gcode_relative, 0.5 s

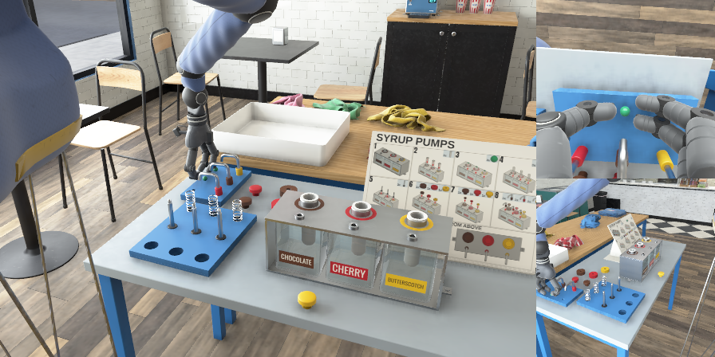R 861 -74 37, -1 0 -100, 99 -14 -1, 23, tips 0 -24 159, 15 22 160, -15 22 160. Base. Camera -485 -648 727, 87 23 -44, 24 -97 -2

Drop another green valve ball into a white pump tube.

G91 G1 X-0.3 Y-2.4 Z-14.8 A0.0 B0.0 C0.0 S22.8
